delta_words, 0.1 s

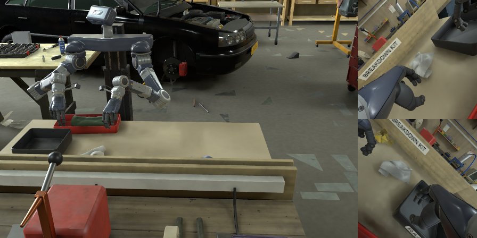R -626 806 1688, 1 100 -8, 15 -8 -99, 32, tips 15 23 124, 24 70 125, 6 71 125, -10 41 66, -22 39 59. L -373 816 1673, -2 100 -8, 33 8 94, 32, tips 15 -23 124, 24 -70 125, 6 -70 125, -10 -40 66, -22 -40 60. Base. Camera 1744, 0 43 90, 100 1 0

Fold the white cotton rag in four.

R right 1 up 4 near 11 ccw 2 open 1t500500500i500500500m500500500r500500500l500500500 L left 8 down 5 near 13 cw 8 tipright 1 open 1t500500500i500500500m500500500r500500499l500500500 B500500500
